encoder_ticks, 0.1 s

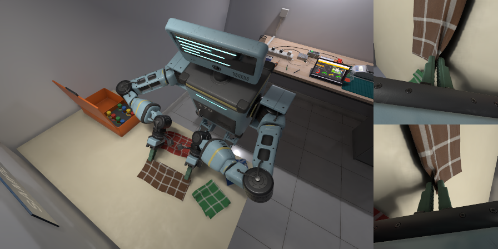R joints 94 45 -90 134 29 -83 -10, 459 -139 32, 60 10 -80, 78 16 61, 10. L joints 111 20 -108 130 -141 100 34, 422 72 34, 60 11 -79, -78 -15 -61, 6. Torso joints 389. Base. Camera 744 262 831, -56 -37 -74, -61 79 6
3117,2561,1021,3568,2375,1108,1937,10,3306,2273,818,3522,448,3187,2431,6,389,0,0,2048

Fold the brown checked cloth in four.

3117,2561,1021,3568,2374,1108,1937,28,3305,2273,817,3523,444,3188,2433,28,389,0,0,2048
